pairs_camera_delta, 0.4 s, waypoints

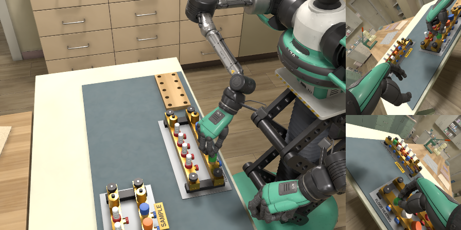R 121 108 1170, 1 76 65, -82 38 -43, 3, tips 15 38 125, 23 55 126, 6 55 126, -10 40 66, -22 39 60. L 234 235 921, 0 76 65, 98 13 -16, 42, tips 15 -18 124, 24 -75 126, 6 -75 125, -9 -40 66, -21 -39 60. Base. Camera 945, 0 -76 -65

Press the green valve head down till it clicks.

R: position x=+1 y=+13 z=+11 grip=+1 thumb thumb_x=+0 thumb_y=+0 thumb_z=+0 index index_x=+0 index_y=+1 index_z=+0 middle middle_x=+0 middle_y=+0 middle_z=+0 ring ring_x=+0 ring_y=-1 ring_z=+0 little little_x=+0 little_y=+0 little_z=+0 | L: position x=+0 y=+0 z=+0 grip=-1 thumb thumb_x=+0 thumb_y=+0 thumb_z=+0 index index_x=-1 index_y=+1 index_z=+0 middle middle_x=+0 middle_y=+0 middle_z=+0 ring ring_x=+0 ring_y=+0 ring_z=+0 little little_x=+0 little_y=+0 little_z=+0 | base forward=+0 left=+0 turn_left=+0.0
